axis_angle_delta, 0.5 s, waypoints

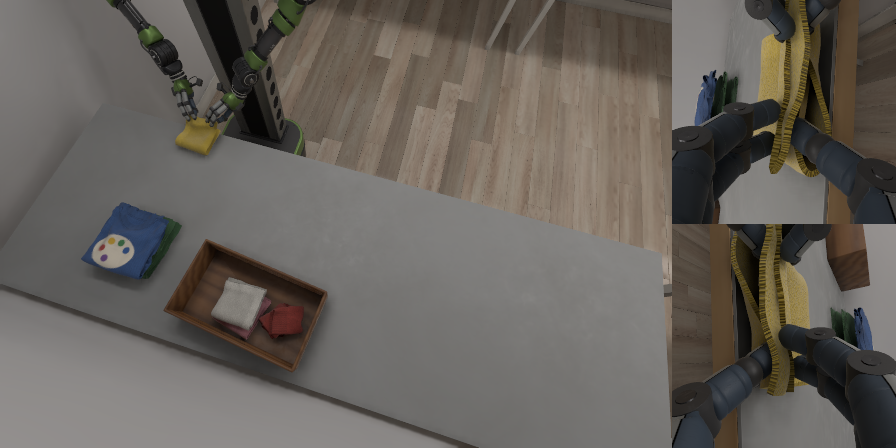R 269 -27 826, 78 53 -33, 39 0 92, 0, tips 0 -9 146, 12 5 148, -12 11 147. L 268 60 826, 78 -53 -33, -39 0 -92, 3, tips 0 9 146, 12 -11 149, -12 -11 147. Base. Camera 887 732 1835, -33 -9 -94, -28 96 1

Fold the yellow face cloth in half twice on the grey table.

right position: 0.0 0.0 -0.4; rotation: 0.01 -1.00 0.04 1.8; thumb: 0.0 1.4 -0.6; index: 0.0 -1.1 -0.5; middle: 0.0 -0.9 -0.3
left position: -0.1 0.0 -0.3; rotation: 0.03 -1.00 -0.02 1.6; gripper: 0.0; thumb: 0.0 -1.5 -0.7; index: 0.0 1.4 -0.6; middle: 0.0 1.0 -0.4
base: 0.1 0.0 0.0
